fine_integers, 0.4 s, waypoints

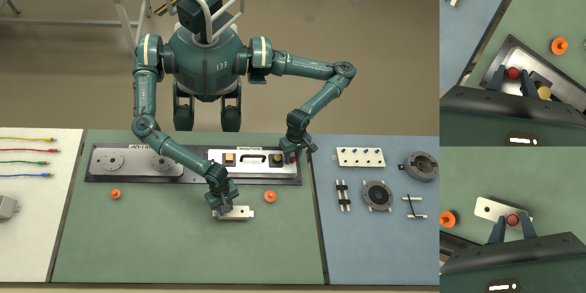R 599 85 68, 33 19 -93, 49 -87 -1, 31. L 401 353 90, 33 11 -94, 34 -94 1, 35. Base. Camera 826 33 1099, -43 3 -90, 0 100 3
59907,8518,6840,-28867,-7590,-5657,3137,40124,35341,8984,-29911,-5297,-5405,3464,0,0,0

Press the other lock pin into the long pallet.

59918,8485,7180,-28869,-7587,-5660,37,40126,35334,9226,-29901,-5303,-5394,3464,24,22,1
